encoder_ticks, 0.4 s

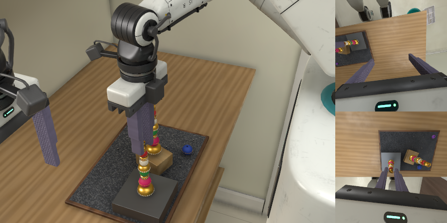R joints 114 28 -102 104 -70 85 80, 416 -89 190, 0 0 -100, -12 -99 0, 24. L joints 117 29 -100 82 -67 97 -127, 497 147 267, 0 0 -100, 0 100 0, 128. Torso joints 334. Base. Camera 147 403 692, 32 -73 -60, -92 -39 -1
3342,2367,891,3234,1253,3016,2961,24,3381,2374,909,2981,1286,3147,599,128,334,0,0,2048

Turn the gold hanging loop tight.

3300,2374,947,3234,1224,3057,2394,24,3382,2373,909,2979,1287,3148,599,128,333,0,0,2048
